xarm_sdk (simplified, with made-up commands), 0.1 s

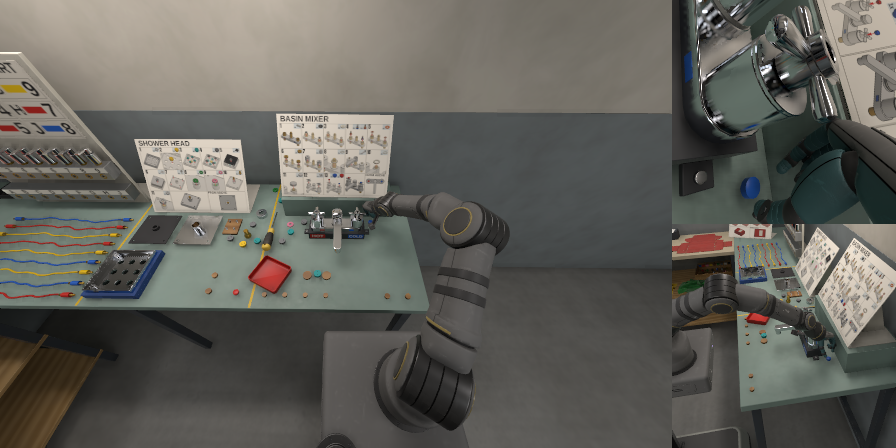R 627 14 841, 15 -23 -96, 83 56 0, 19, tips 13 18 104, 12 61 106, 6 36 62. Base. Head 0 50. Camera 17 158 1526, 64 0 -77, 0 -100 0
arm.set_servo_cartesian([627.4, 13.6, 841.4, -180.0, 15.9, 124.2])
arm.set_gripper_position(196)
arm.move_thumb(12.9, 17.6, 104.2)
arm.move_index(12.4, 61.4, 105.6)
arm.move_middle(5.6, 36.2, 62.0)
base.move(0.0, 0.0, 0.0)
head.move(-0.1, 50.0)

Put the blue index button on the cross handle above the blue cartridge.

arm.set_servo_cartesian([627.6, 13.9, 818.0, -180.1, 16.0, 124.2])
arm.move_thumb(12.7, 17.7, 104.2)
arm.move_index(12.3, 61.4, 105.6)
arm.move_middle(5.6, 37.1, 61.4)
base.move(0.0, -0.1, 0.0)
